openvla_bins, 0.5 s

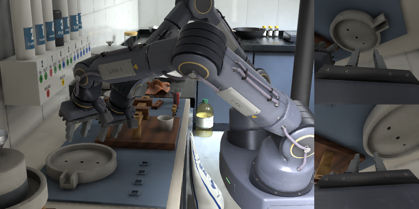R -154 98 1267, -31 71 63, -78 19 -60, 36. L -223 83 1111, -29 73 62, -75 22 -62, 36. Base. Camera 565, 0 -95 -30

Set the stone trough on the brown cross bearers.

128 128 128 128 128 128 84 67 166 157 130 133 134 83 128 128 128
